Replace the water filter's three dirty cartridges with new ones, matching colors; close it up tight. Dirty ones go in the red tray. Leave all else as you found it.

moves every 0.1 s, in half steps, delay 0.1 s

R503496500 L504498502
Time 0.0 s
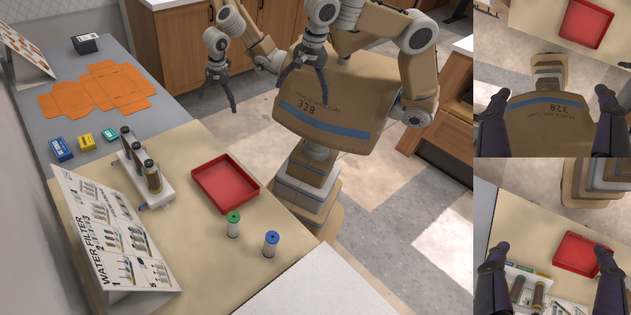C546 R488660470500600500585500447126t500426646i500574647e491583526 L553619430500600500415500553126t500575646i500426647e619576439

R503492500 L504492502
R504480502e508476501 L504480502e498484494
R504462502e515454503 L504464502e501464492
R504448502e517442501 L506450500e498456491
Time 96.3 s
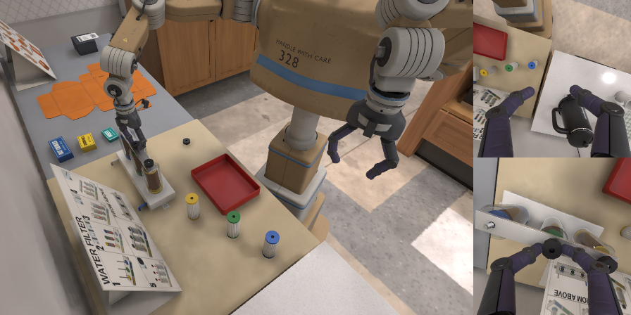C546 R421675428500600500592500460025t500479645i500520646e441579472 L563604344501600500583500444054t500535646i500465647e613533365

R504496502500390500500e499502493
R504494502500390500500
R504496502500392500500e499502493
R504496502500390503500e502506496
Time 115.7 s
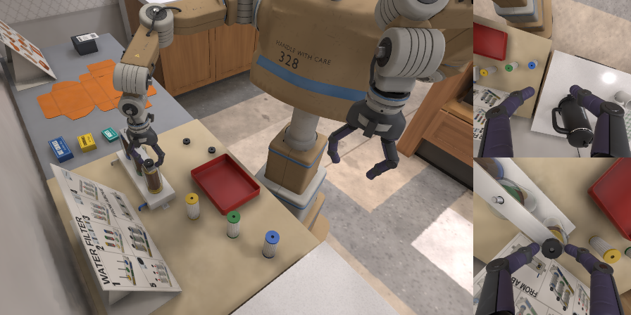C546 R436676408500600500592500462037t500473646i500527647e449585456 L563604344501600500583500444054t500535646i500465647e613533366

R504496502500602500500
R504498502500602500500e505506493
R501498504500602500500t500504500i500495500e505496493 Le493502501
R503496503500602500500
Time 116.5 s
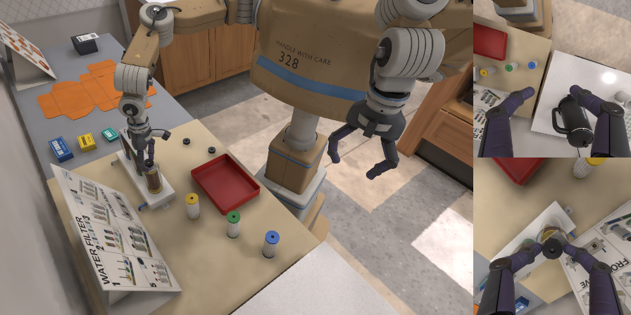C546 R436676408500600500487500401032t500477646i500526647e449585456 L563604344501600500583500444054t500535646i500465647e613533366

R504496502500412500500t500511496i500479494
R503496503500392500500t500515494i500477491
R503494503500392500500
R503494503500388500500t500515495i500478492
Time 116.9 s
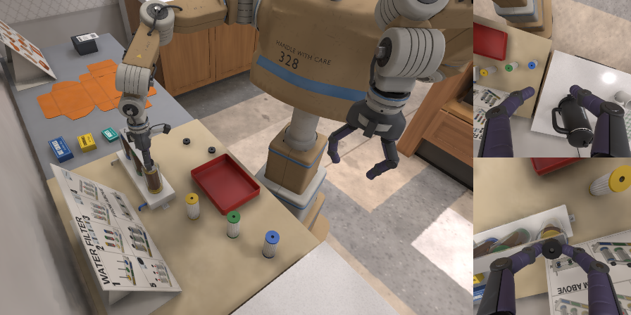C546 R436676408500600501539501408024t500479645i500520646e449583456 L563604344501600500583500444054t500535646i500465647e613533366

R503496503500388500500
R503496503500388500500
R504494502500390500500i500477491e502502493
R503496503498388501500
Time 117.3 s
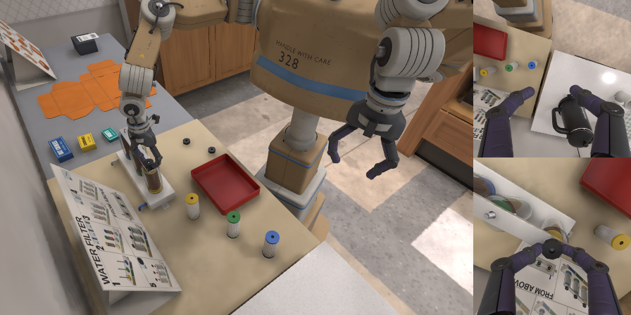C546 R436676408500600501594500466024t500479645i500520646e450579455 L563604344501600500583500444054t500535646i500465647e613533366

R503496503498390501500e502504499
R503496503500390500500
R503496503500392500500e505502493
R504496502500390500500e505506493
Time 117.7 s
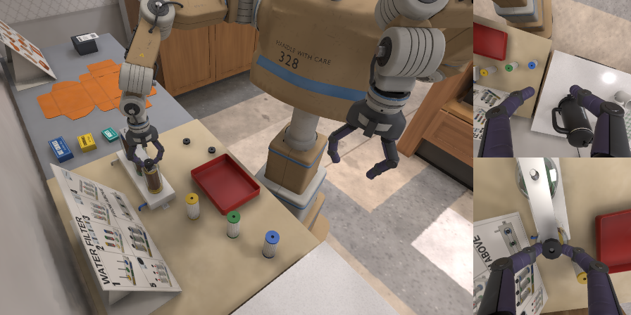C546 R436676408500600500588500548024t500479645i500520646e449579455 L563604344501600500583500444054t500535646i500465647e613533366

R504496502500390500500e505508493
R504496502500390500500
R504496502498388501500e506502495
R504496502498390501500e500506497
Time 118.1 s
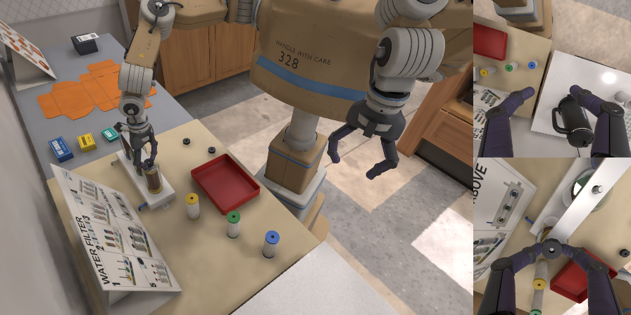C546 R436676408500600500524500597024t500479646i500520646e449579455 L563604344501600500583500444054t500535646i500465647e613533366

R504496502500392500500e502506493
R504496502500388500500e504502492
R504496502500394500500t500512496i500483494
R504496502500436500500t500504499i500494498e504504492
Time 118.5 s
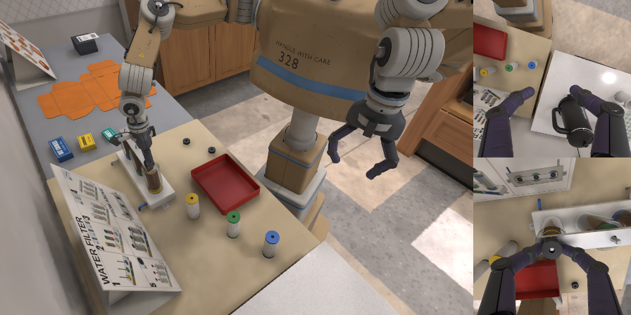C546 R436676408500600500437500577024t500479645i500520646e450579455 L563604344501600500583500444054t500535646i500465647e613533366

R504496502500476500500t500499500i500501500
Rt500496500i500502500
Rt500495500i500504500
hold
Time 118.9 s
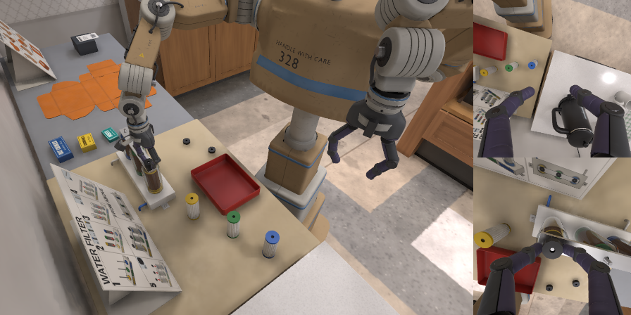C546 R436676408501600500423500563028t500477646i500522646e449579455 L563604344501600500583500444054t500535646i500465647e613533366

hold
Ri500502500
Rt500499500
R501496504
Ri500501500
hold
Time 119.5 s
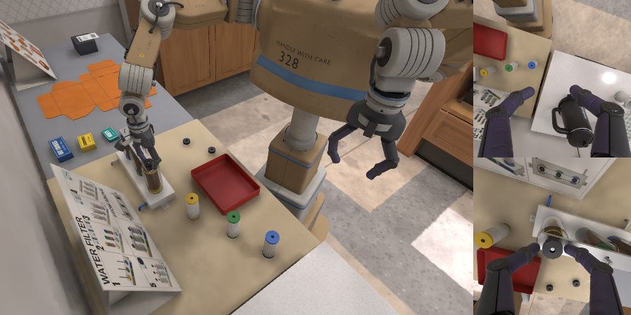C546 R436676408500600500423500563037t500473646i500526646e449579455 L563604344501600500583500444054t500535646i500465647e613533366

hold
R501498502500544500500
R501498502500590500500
R503498503500606500500
